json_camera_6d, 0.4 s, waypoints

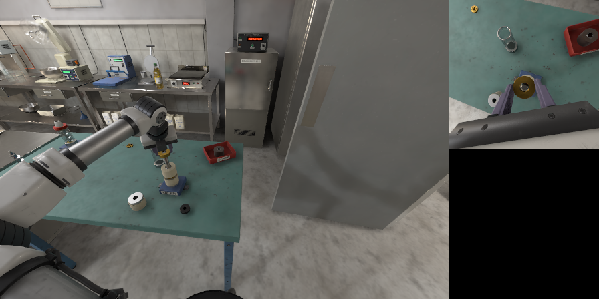R -239 5 637, -17 49 86, 92 -24 32, 42. Base. Camera 599, 0 -80 -60
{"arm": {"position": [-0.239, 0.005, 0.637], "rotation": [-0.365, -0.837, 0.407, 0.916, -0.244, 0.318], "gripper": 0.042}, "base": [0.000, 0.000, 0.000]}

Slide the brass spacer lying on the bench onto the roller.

{"arm": {"position": [-0.239, 0.033, 0.657], "rotation": [-0.364, -0.838, 0.406, 0.916, -0.244, 0.318], "gripper": 0.034}, "base": [0.000, 0.000, 0.000]}
